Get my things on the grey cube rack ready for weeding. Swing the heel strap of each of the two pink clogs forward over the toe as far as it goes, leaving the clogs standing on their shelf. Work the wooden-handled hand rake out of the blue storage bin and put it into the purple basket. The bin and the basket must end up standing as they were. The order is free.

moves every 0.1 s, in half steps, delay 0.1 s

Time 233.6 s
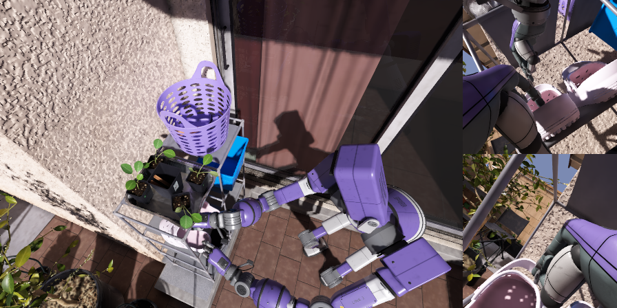C553 R436745338437577504423436506000t522544580i517548625m506543575r490540566e533768378 L457768323433553551542585467064t516524618i521425626m506466576r491467567e565750262

R587510485501488530500i499502501e564554544 L546484455512500517500
R591512488499488527500i499502501e569548541 L557488446512500517500
R594516491498486525500e574544543 L562494437509500511500
R589516493497486523500e572538542 L557496437505500506500
R582516492498488521500e567530538 L549500439
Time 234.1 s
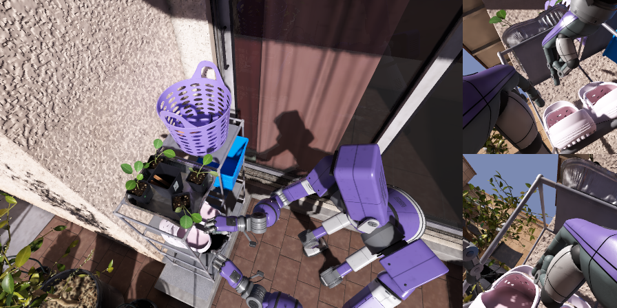C553 R461746334416555494445416498000t521544580i517547624m506543575r490540566e550782390 L469762311426536556529593478064t516524618i521425626m506466576r491467567e578758250

R573514491499490518500e562522531 L543500444
R557510494500492515500 L532498455
R536508497500494509500 L522500470
R519506498498496505500 L512502484
hold
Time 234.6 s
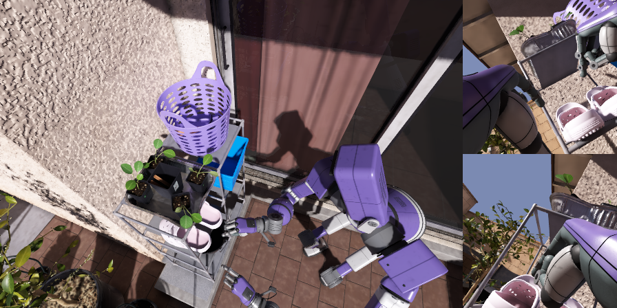C553 R478749332410542486459409494000t521544580i517547624m506543575r490540566e565788398 L479761297425535556527594479064t516524618i521425626m506466576r491467567e588758239

hold
hold
hold
hold
hold
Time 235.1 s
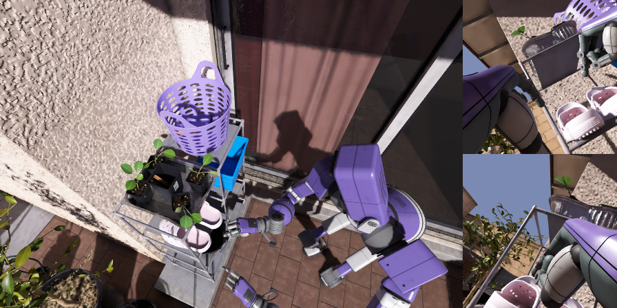C553 R479749331410541486460409494000t521544580i517547624m506543575r490540566e566788398 L480761297425535557528594479064t516524618i521425626m506466576r491467567e589758238

hold
hold
hold
hold
hold
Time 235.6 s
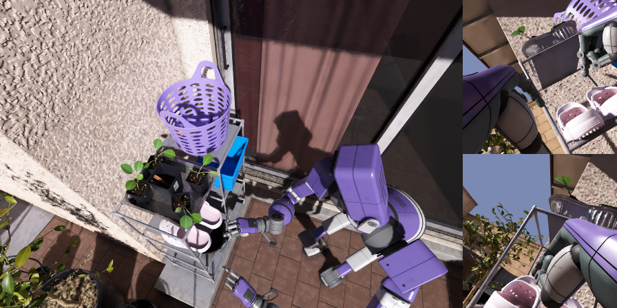C553 R479749331410541486460409494000t521544580i517547624m506543575r490540566e566788398 L480761297425535557527594479064t516524618i521425626m506466576r491467567e589758238

done
